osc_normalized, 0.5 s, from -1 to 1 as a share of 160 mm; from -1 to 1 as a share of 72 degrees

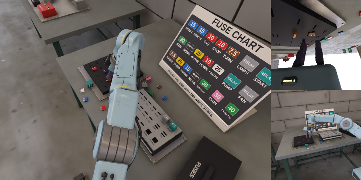R 457 539 59, -33 33 -88, -71 -70 1, 26. Base. Camera 253 67 585, 37 51 -78, 82 -57 2

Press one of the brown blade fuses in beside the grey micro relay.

[-0.007, -0.019, -0.109, 0.005, -0.004, -0.014, 0.28, 0.000, 0.000, 0.000]
